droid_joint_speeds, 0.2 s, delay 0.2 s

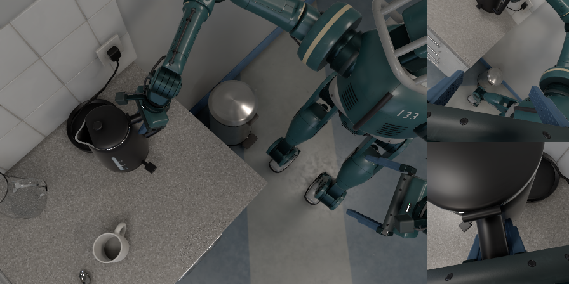R joints -48 119 48 92 86 -68 -128, 554 -433 176, 43 -20 -88, -40 -92 2, 24. L joints 85 41 -34 113 -63 90 29, 349 80 367, 4 -75 -66, -82 -40 42, 110. Torso joints 412. Camera 660 -49 1114, -21 -21 -95, -69 72 0

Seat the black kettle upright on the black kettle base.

[-0.09, -0.13, 0.01, -0.59, 0.20, 0.13, -0.77, 1.00, -0.02, 0.02, 0.01, 0.01, 0.01, 0.00, -0.01, 0.00, 0.002]
